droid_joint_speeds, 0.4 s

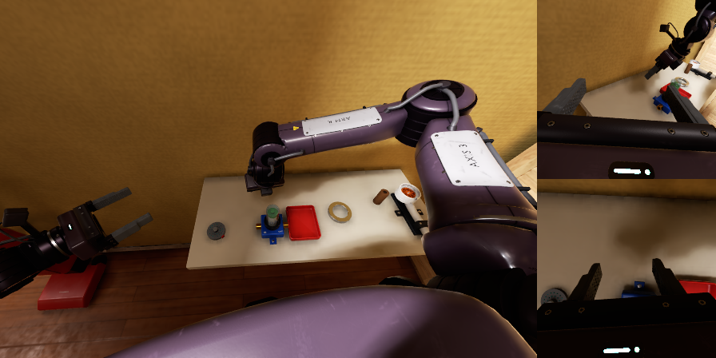R joints 97 29 -107 111 -72 -24 -9, 502 -84 130, 43 -1 -90, -3 -100 0, 70. L joints -21 33 40 125 -70 22 -133, 423 243 262, 57 -80 -17, -81 -59 8, 110. Torso joints 795. Base. Camera 129 -16 641, 61 -15 -78, -23 -97 0

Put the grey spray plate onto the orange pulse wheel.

[0.09, -0.68, -0.03, -0.18, 0.03, 0.14, 0.17, 0.36, 0.00, 0.00, 0.00, 0.00, 0.00, 0.00, 0.00, 0.00, 0.000, 0.000, 0.000, 0.000]
